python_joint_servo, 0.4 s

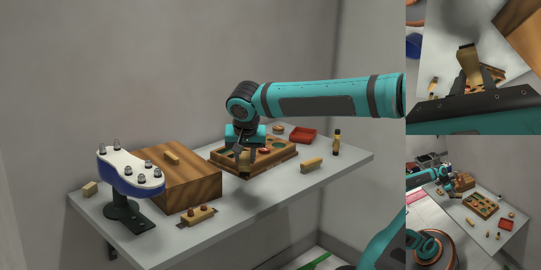R joints -32 -27 129 -22 68 67, 407 128 99, 35 -18 -92, 47 88 0, 33. Camera -588 658 640, 86 -34 -38, -38 -92 -2
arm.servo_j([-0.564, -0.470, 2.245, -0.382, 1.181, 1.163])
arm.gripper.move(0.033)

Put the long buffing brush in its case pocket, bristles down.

arm.servo_j([-0.432, -0.297, 2.091, -0.422, 1.245, 1.393])
arm.gripper.move(0.023)
